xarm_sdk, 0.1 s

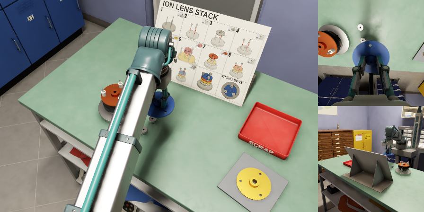R 721 201 175, 0 1 -100, 13 -99 -1, 29. Camera 273 -124 845, 50 36 -78, 55 -83 -3
arm.set_servo_cartesian([721.0, 200.6, 175.3, -179.7, -0.1, 7.7])
arm.set_gripper_position(257)

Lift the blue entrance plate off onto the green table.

arm.set_servo_cartesian([720.5, 168.2, 115.8, -180.0, -0.2, 7.6])
arm.set_gripper_position(0)
